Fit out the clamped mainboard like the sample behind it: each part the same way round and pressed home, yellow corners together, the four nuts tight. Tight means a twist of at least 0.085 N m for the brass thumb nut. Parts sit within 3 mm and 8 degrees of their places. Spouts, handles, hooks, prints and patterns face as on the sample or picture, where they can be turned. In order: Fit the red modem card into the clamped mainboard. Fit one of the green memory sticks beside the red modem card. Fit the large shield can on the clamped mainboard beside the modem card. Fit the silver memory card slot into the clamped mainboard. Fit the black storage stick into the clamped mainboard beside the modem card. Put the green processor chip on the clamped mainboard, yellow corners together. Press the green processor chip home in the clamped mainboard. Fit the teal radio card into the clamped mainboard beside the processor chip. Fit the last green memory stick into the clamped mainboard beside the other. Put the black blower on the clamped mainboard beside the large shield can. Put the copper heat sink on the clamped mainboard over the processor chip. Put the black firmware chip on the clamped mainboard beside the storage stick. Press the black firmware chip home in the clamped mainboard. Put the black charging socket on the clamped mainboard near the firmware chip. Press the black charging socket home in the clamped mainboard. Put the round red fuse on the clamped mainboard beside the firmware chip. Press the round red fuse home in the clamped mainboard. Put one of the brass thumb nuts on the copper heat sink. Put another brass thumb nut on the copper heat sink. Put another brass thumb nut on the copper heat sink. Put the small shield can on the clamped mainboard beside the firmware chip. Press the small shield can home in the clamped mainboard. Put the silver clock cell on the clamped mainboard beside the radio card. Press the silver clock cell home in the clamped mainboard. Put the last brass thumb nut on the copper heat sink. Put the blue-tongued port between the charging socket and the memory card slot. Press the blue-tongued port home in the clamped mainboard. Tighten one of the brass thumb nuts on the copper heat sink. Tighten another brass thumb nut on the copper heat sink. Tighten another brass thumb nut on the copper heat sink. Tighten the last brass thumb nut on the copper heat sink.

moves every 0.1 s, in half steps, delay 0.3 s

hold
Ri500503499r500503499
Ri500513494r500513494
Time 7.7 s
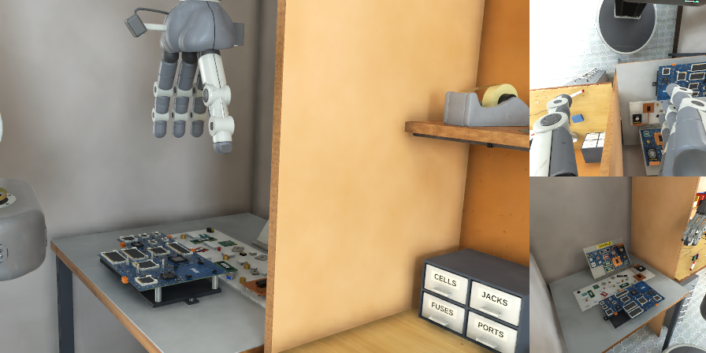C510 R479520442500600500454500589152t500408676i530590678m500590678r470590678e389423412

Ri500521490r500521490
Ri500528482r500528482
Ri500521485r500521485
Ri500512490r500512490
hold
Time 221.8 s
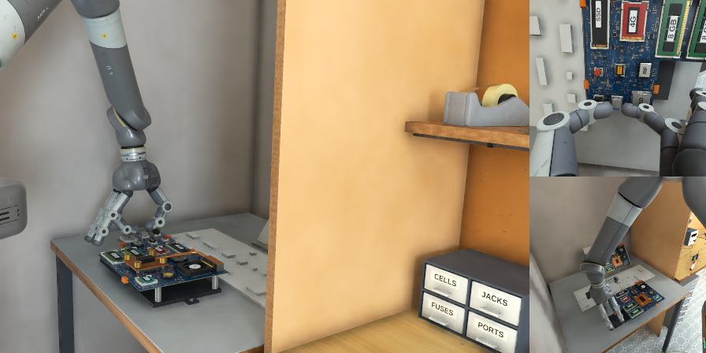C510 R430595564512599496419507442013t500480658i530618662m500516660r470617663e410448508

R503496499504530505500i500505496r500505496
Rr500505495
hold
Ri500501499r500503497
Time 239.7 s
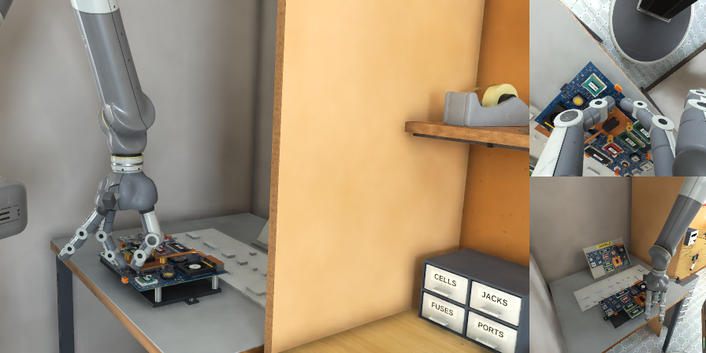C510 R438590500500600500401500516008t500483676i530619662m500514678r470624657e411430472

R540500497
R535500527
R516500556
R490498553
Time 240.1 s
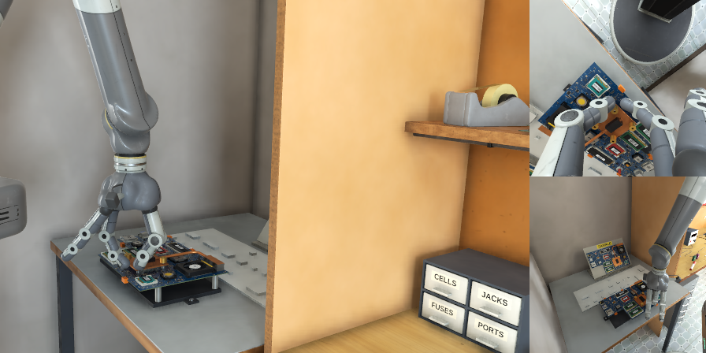C510 R441590500500600500401500516007t500484676i530619662m500514678r470624657e412430472

R472504525
R467502474
R482498443
R504502446
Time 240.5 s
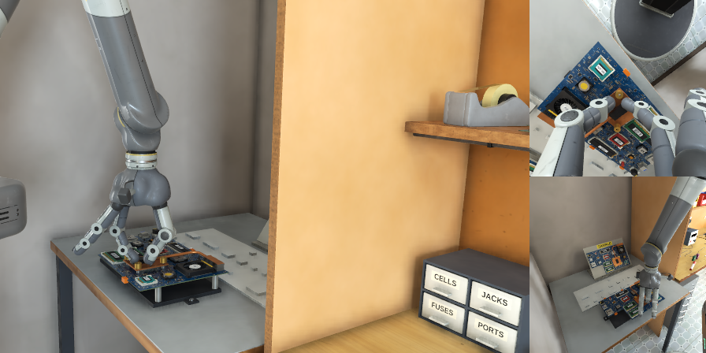C510 R442590508500600500401500516009t500484676i530619662m500515678r470624657e414432475

R530506479t500503499
R535502527
R516500556
R491498551
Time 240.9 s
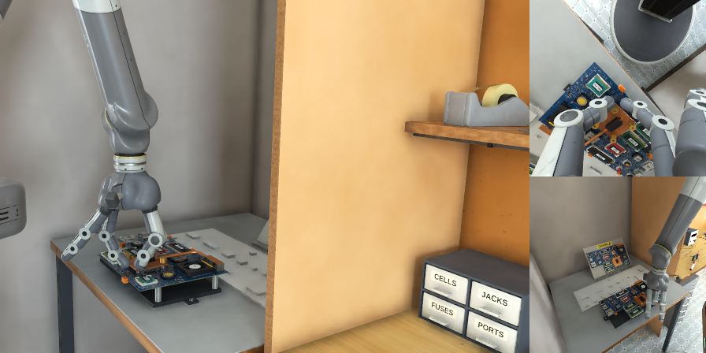C510 R441590500500600500401500516008t500483676i530619662m500514678r470624657e412430472

R472502525
R469500475
R482498443
R506502447
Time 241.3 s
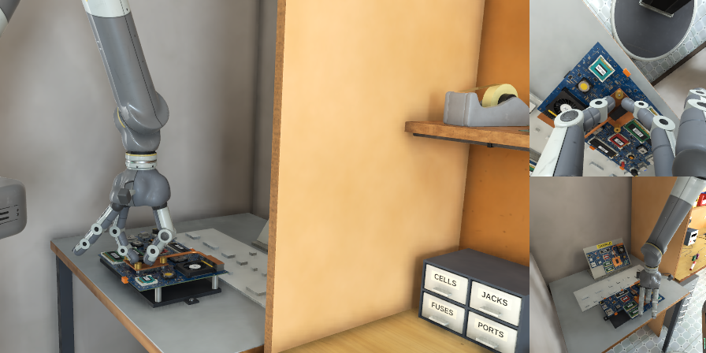C510 R441590508500600500401500516008t500483676i530619662m500515678r470624657e413431476

R532506480
R535502527e514510516
R515500555
R490498553
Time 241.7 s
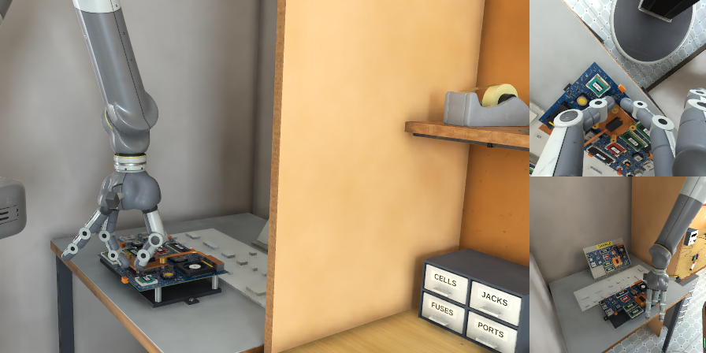C510 R441590500500600500401500516008t500483676i530619662m500514678r470624657e412430472

R474504526
R469502475
R478496443
R485492450
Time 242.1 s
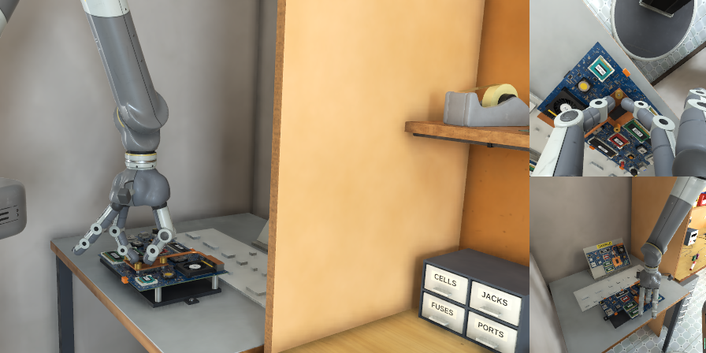C510 R442590508500600500401500516009t500483676i530619662m500515678r470624657e413432475

R493490481
R500490500
hold
R501498498
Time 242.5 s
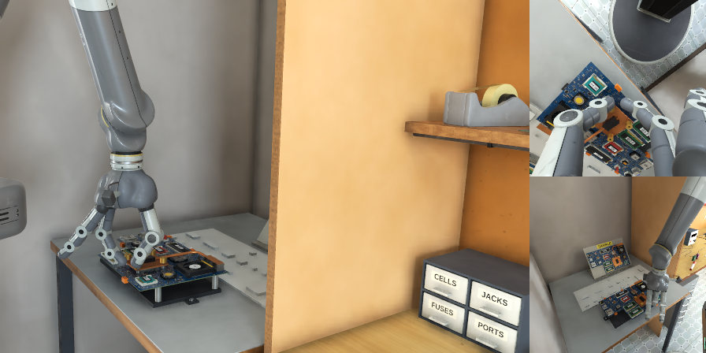C510 R438588500500600500401500516008t500483676i530619662m500514678r470624657e410429472

hold
R502500501t500504500m500496500
R506496509t500505500m500495500
R512492518t500505500m500495500
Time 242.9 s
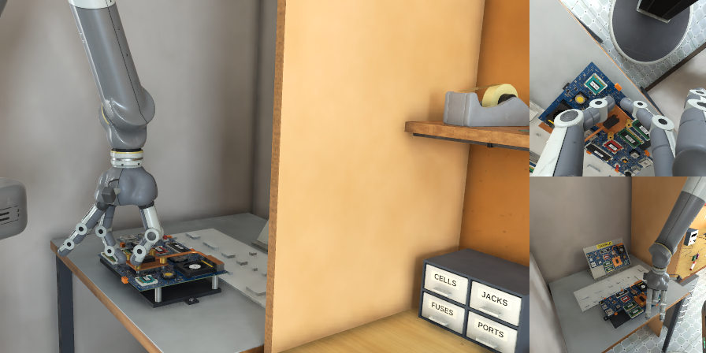C510 R438587500500600500401500516008t500483676i530619662m500514678r470624657e409429470

R515496521t500505500m500495500
R514506519t500502499i500505495m500497499r500499501
R510510511t500503499i500503498m500495498r500495505
R504508505t500504499i500501499m500495498r500493506
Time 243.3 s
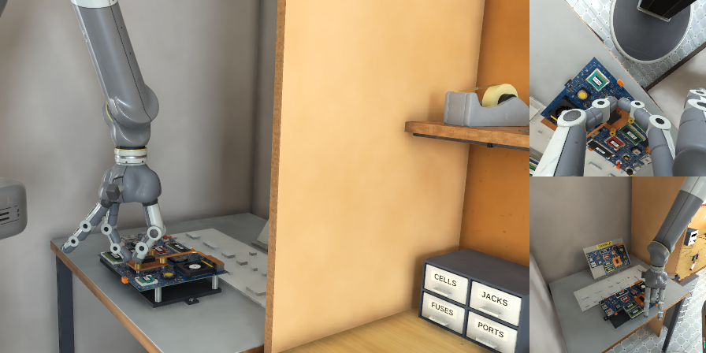C510 R440586503500600500401500516000t500488676i530619662m500510678r470624657e409429471

R498510499i500499500m500495498r500493506
R498516499i500498502
R500520500i500495504r500496503
R500528500500508500500t500503499i500493505
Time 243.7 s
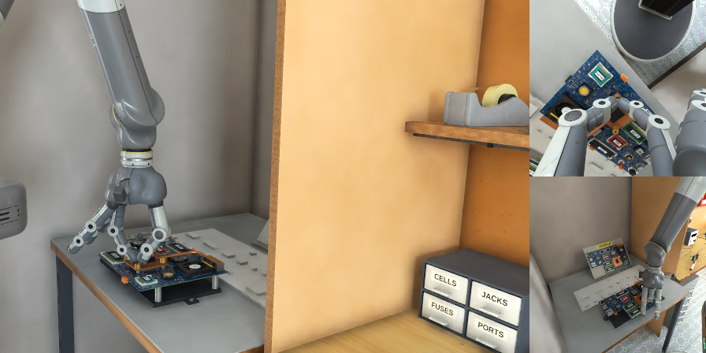C510 R441588505500600500401500516000t500489676i530620662m500509678r470620662e411430473

R500528500499544502500i500496503
R499528502499586502500i500498501r500497502
R499528502499604502500i500498501
R500526500500608500500
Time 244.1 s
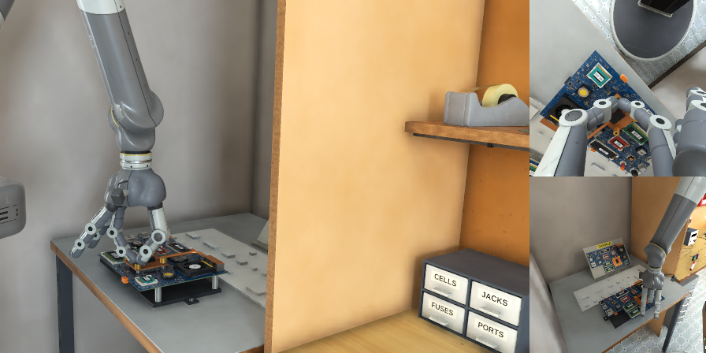C510 R441589505500600500405500530000t500490675i530613666m500509676r470615665e412431475

R500526500499610502500r500497502
R500526500499610502500e495516544
R500526500499608502500e494516546
R496526500499608502500e494516542
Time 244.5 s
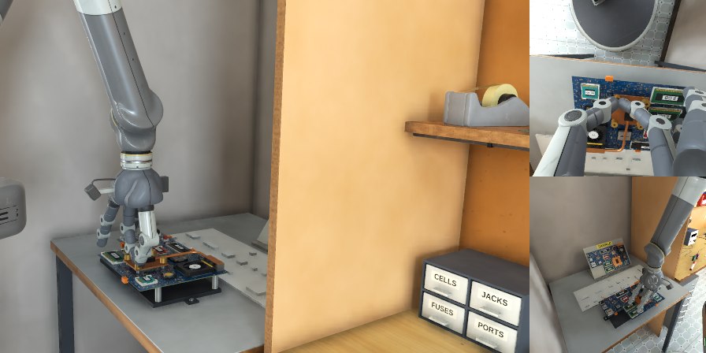C510 R441589505501600500446500584000t500490675i530611667m500509677r470613667e409431478

R494526498499608502500e496516540
R493524500502610501500e494516539
R491524503502608501500e492516538
R491524506502602501500e492516538
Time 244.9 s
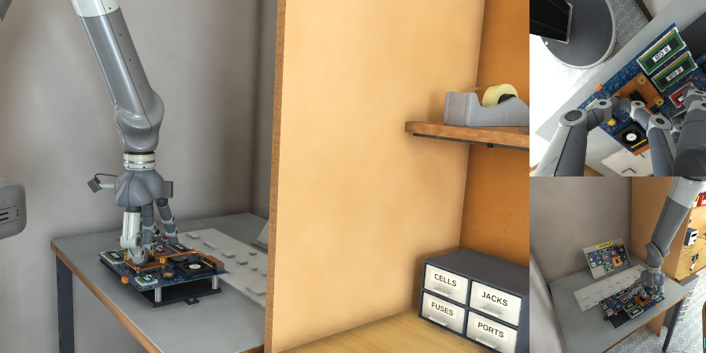C510 R443589505500600500525500597000t500492673i530611667m500510678r470611668e404432484

R492522509500564500500e500514529
R494522513500522500500e510510518
Re513510513
hold
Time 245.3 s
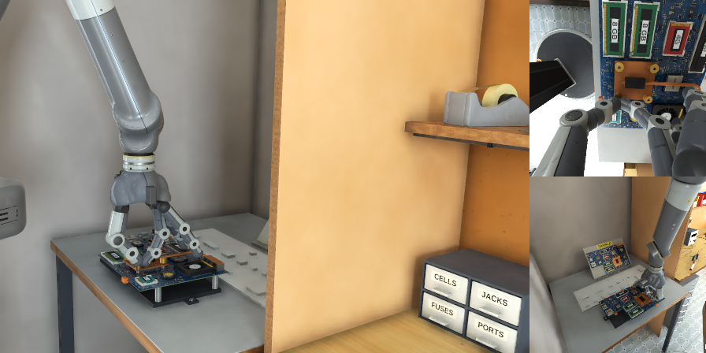C510 R443590503500600500585500553000t500494673i530611667m500510678r470611668e399433490

R496520514t500498502
R496510514t500496503i500503498m500496499r500503497
R495498516t500492503i500509493m500501499r500510493
R494492513t500491503i500513490m500504500r500514490
R496488507502498501500t500491502m500505500r500511491
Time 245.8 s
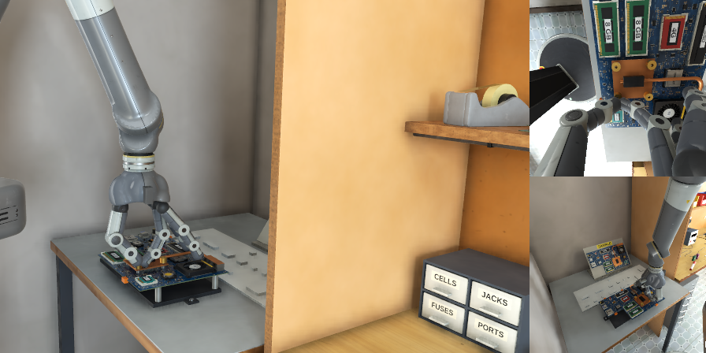C510 R443590503500600499586500550000t500493673i530611667m500510678r470611668e399433490

R499476502502484501500t500493501i500507495
R501468506501462498500t500497500r500503497
R501472517500432500500t500499500r500503497
R502478530500408500500r500503497
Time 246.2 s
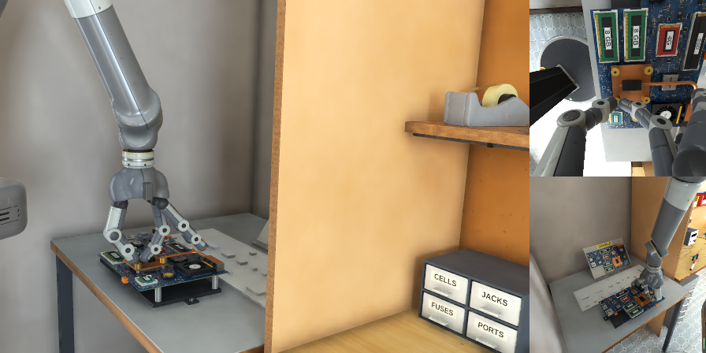C510 R442587505500600500585500552005t500485676i530623658m500513678r470622659e396431488

R505486537500400500500r500503497
R504492538500398500500r500503497
R502498537500396500500r500503497
R502504537500398500500
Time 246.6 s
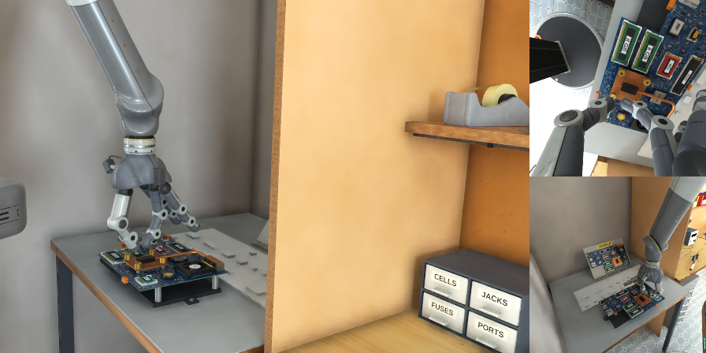C510 R442582509500600500553500585008t500483676i530625657m500514678r470620661e396429483

R503506535500398500500r500503497e518510512
R503508535500398500500r500503497
R502514537500398500500r500503497
R505518537500398500500
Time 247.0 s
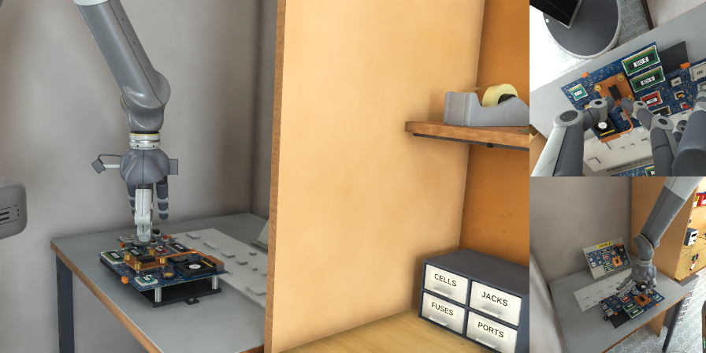C510 R443581517500600500477500597008t500483676i530625657m500515678r470618663e400430482

R503522533500406500500r500505496
R502522530502418501500r500506495
R501514517502452501500
Rr500505496
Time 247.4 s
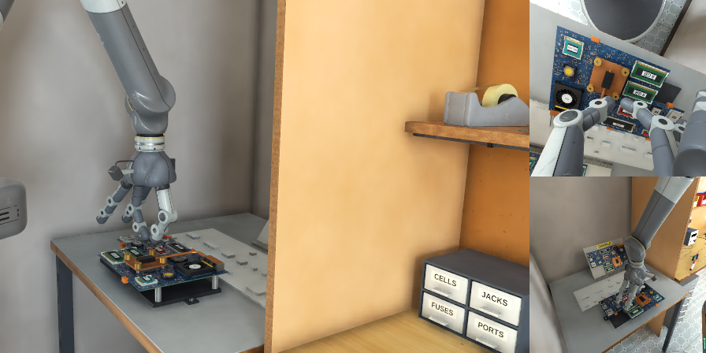C510 R444584525500600499415500552008t500483676i530625657m500515678r470615665e405433485

Rr500505496
Rr500505496
R500502500500500500500r500504497
R500508500
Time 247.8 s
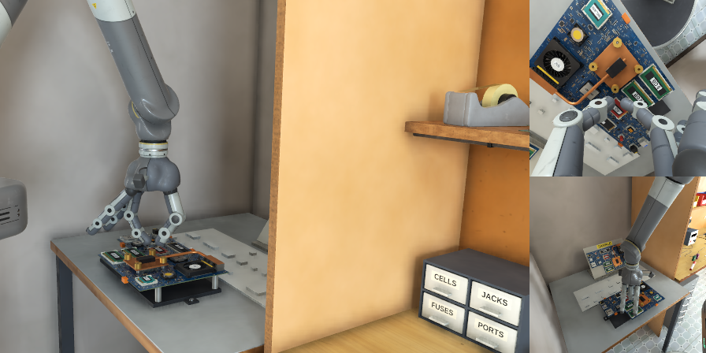C510 R444587529500600500401500515008t500483676i530625657m500515678r470619662e410435487

R500514500
R496514500
R491510496
R486506470
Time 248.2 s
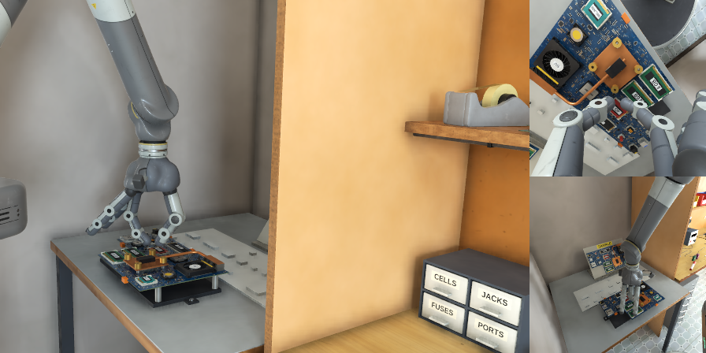C510 R444587529500600500401500516008t500483676i530625657m500515678r470624658e410435487

R491502444
R510502444
R527506470499502502500t500504499
R532504523t500502500
